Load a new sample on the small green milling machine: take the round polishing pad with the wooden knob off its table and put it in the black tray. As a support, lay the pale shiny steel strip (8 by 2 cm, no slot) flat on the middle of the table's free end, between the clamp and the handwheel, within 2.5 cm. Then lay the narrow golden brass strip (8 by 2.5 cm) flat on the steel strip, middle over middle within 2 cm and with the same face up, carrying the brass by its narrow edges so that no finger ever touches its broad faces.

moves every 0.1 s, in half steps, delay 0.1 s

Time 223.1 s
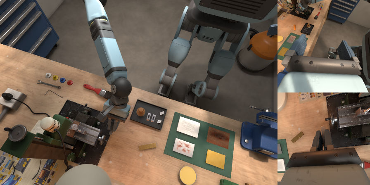C566 R468663281477574436406500533011e454606405 L605596337408538511513501599094e701663338

R412504464
R423510469e512498478
R447518480e511502481
R469522489e510508486
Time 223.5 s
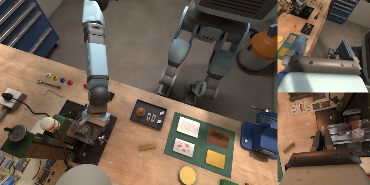C566 R452664274477574436406500533011e456605401 L605596337408538511513501599094e701663338

R490518495
hold
hold
hold
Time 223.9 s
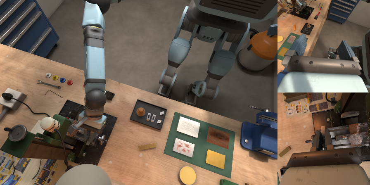C566 R450667273477574436406500533011e458607399 L605596337408538511513501599094e701663338

R498506501
R498512501
R500512500
R500508500
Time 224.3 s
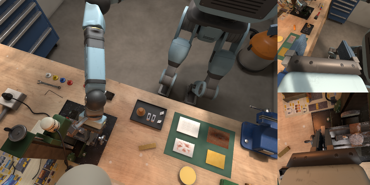C566 R450669274477574436406500533011e458607399 L605596337408538511513501599094e701663338

R500504500
R500502500500500500517
hold
hold
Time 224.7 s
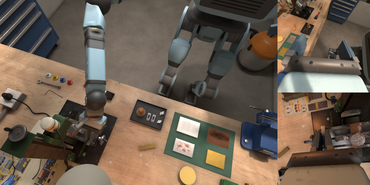C566 R449670273477574436406500533015e458608399 L605596337408538511513501599094e701663338

hold
hold
hold
R505478511
R515458519500502500500
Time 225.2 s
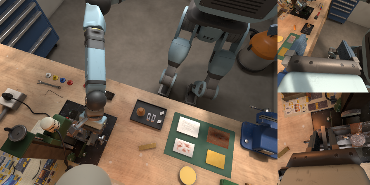C566 R450669274477574436406500533028e458608399 L605596337408538511513501599094e701663338

R540458515500512500500
R570474505500522500500
R578492495500530500500
R572506489500534500512e528508458
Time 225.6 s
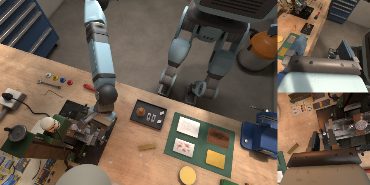C566 R460662276470573439410500544028e456605401 L605596337408538511513501599094e701663338

R568510487498536501500e535510451
R569510489498536501500e540514448
R569512489500536500500
R569512489500536500500
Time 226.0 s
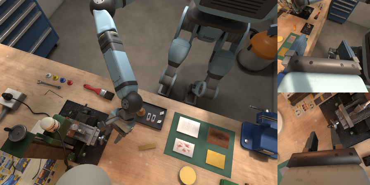C566 R476664274454573449425500567040e464608391 L605596337408538511513501599094e701663338

R569514489501536502500
R567516490501536502500
R567518490500536500500
R567522490498536501500
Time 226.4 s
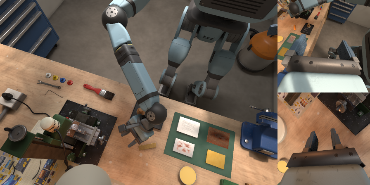C566 R490667272442573464447500585040e476612379 L605596337408538511513501599094e701663338

R566524491498536501500
R567528493500534500500
R564534492500532500500e580504451
R561536492501528502500e579496456
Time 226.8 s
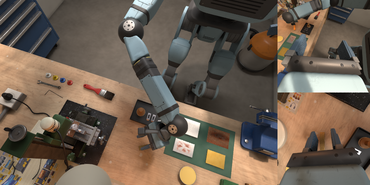C566 R507674270433572482474500597040e496617366 L605596337408538511513501599094e701663338

R550528492500518500500
R536526496500508500500
R515514497
hold
